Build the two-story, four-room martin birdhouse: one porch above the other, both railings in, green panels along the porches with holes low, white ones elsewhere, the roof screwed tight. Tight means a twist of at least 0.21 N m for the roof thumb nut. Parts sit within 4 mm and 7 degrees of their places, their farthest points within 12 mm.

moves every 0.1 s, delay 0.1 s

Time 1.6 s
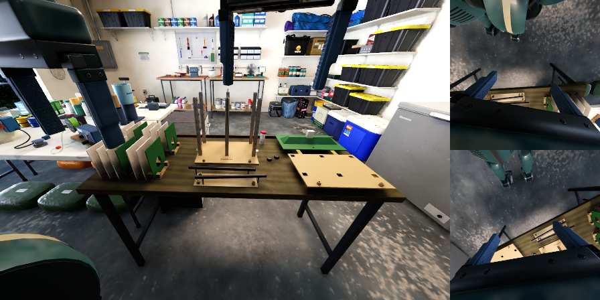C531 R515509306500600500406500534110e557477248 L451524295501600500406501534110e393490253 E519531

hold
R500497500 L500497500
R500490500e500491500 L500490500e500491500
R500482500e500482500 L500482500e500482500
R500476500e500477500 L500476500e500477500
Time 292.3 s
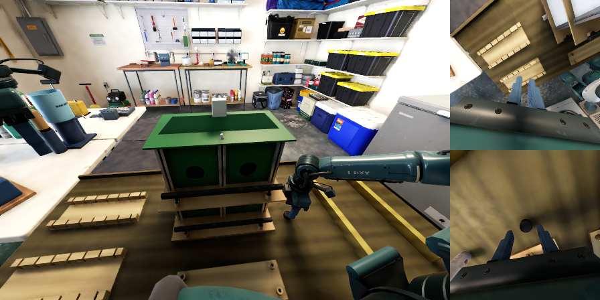C536 R561632331500600500484500401048e616544292 L401550317501600500578499438014e378516248 E482535

R500518499e497507503
R499517500e497509503
R500515500e497509503
R500512500e497503504
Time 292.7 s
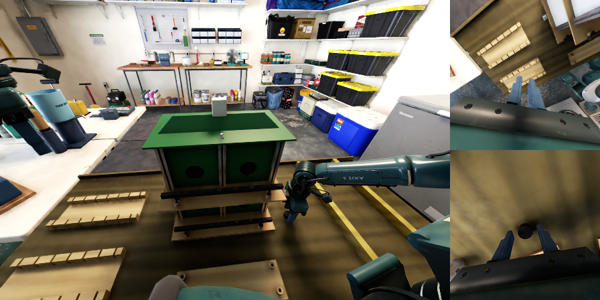C536 R562639331501600500484500401048e615547294 L401549317501600500578499438014e378516248 E482535

R500508499e498503502
Re500502500
hold
R500499500500500500460
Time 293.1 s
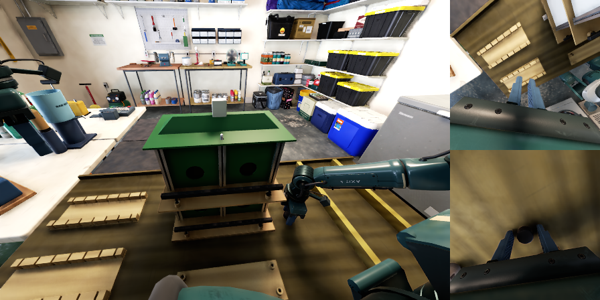C536 R562641331501600500484500401048e614548295 L401550316501600500579499438014e378516248 E482535

R500500500500500500460
R500500501500500500460
R500500500500500500463
hold
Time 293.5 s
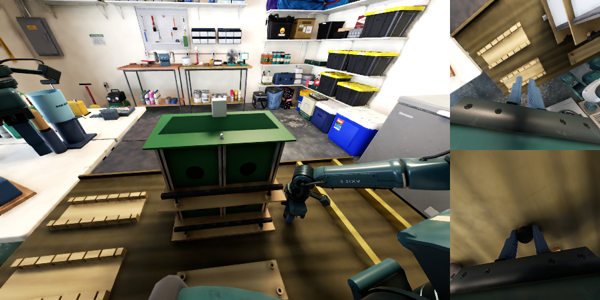C536 R562641331501600500484500401029e614548295 L401550316501600500578499438014e378516248 E482535

R500500500
hold
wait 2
R500487500
R500472500
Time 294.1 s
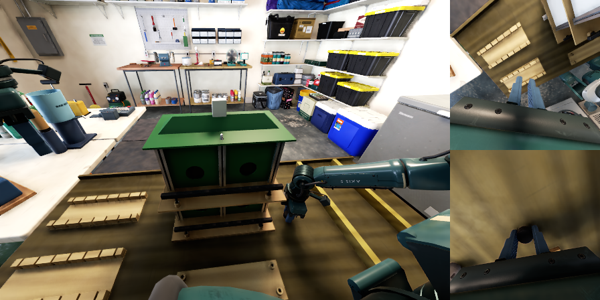C536 R561640331500600500484500401029e615547294 L401550316501600500578499438014e378516248 E482535

R499457500
R498449500
R498445500
R498444500499499500500
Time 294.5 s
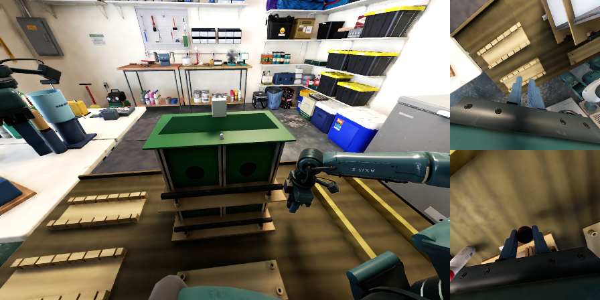C536 R561619331500600500484500401029e619544288 L401550317501600500578499438014e378516248 E482535

R498444500
R498444500
R498445500500499500500
R498444500e499488500
